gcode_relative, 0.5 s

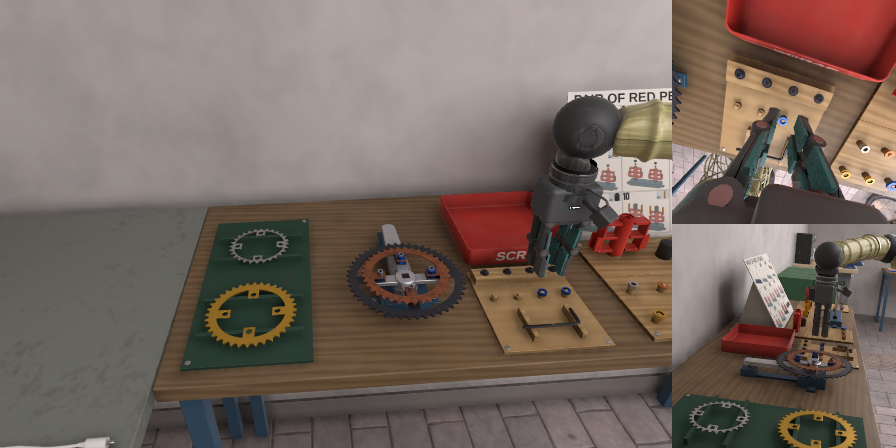R 628 -260 81, 0 0 -100, -18 -98 0, 23. Camera 119 229 558, 81 -20 -55, -25 -97 -2

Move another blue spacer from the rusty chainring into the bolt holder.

G91 G1 X34.9 Y76.3 Z24.7 A0.0 B0.0 C0.0 S22.9
